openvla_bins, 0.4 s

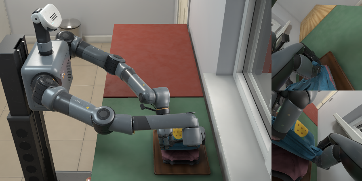R 274 241 1611, 25 69 68, 20 -73 66, 0, tips 18 42 122, 25 61 125, 6 57 124, -13 52 121. L 125 242 1602, 14 83 54, -6 -53 84, 0, tips 17 -42 122, 24 -58 125, 6 -58 125, -13 -52 121. Base. Camera 1224, -1 -81 -58

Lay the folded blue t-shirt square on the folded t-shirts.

128 130 128 128 128 128 0 128 128 128 128 128 128 128 128 128 128 128 128 128 130 128 127 128 128 0 128 128 128 128 128 128 128 128 128 128 128 128 128 128 128
